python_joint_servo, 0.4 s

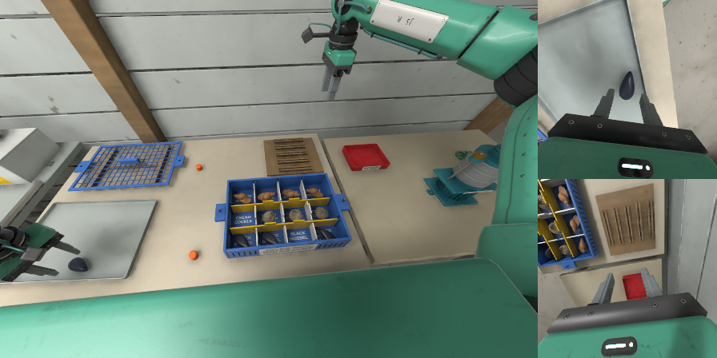R joints 110 37 -100 78 -75 95 -49, 677 -246 303, 1 0 -100, 100 1 1, 50. L joints 82 110 -99 128 -98 75 -99, 298 534 66, 0 0 -100, -88 48 0, 48. Torso joints 597. Base. Camera 127 -6 582, 61 -6 -79, -9 -100 0
right.servo_j([1.928, 0.638, -1.749, 1.365, -1.304, 1.659, -0.864])
right.gripper.move(0.050)
left.servo_j([1.436, 1.921, -1.734, 2.240, -1.718, 1.312, -1.736])
left.gripper.move(0.048)
torso.move(0.597)
base.move(0.000, 0.000, 0.000)

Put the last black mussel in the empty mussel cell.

left.servo_j([1.418, 1.894, -1.762, 2.212, -1.738, 1.271, -1.723])
